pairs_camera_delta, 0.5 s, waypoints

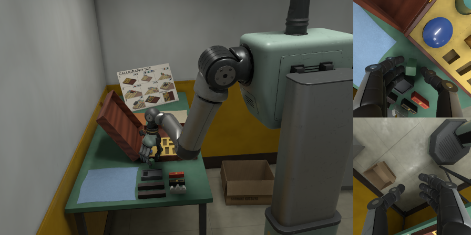R 533 30 1539, 4 91 42, -46 39 -80, 30, tips 0 -25 145, 23 23 147, 0 23 146, -23 23 146. L -123 209 1475, -4 93 36, 75 -20 62, 33, tips 0 27 145, 23 -25 146, 0 -25 147, -23 -24 147. Base. Camera 858, -4 -90 -42

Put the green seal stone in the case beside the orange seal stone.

R: position x=+0 y=+0 z=+0 grip=-1 thumb thumb_x=+0 thumb_y=+0 thumb_z=+0 index index_x=+0 index_y=+0 index_z=-1 middle middle_x=+0 middle_y=+0 middle_z=+0 ring ring_x=+0 ring_y=-1 ring_z=-1 | L: position x=+0 y=+0 z=+0 grip=-29 thumb thumb_x=+0 thumb_y=-10 thumb_z=-1 index index_x=+0 index_y=+12 index_z=+0 middle middle_x=+0 middle_y=+10 middle_z=+0 ring ring_x=+0 ring_y=+12 ring_z=+0
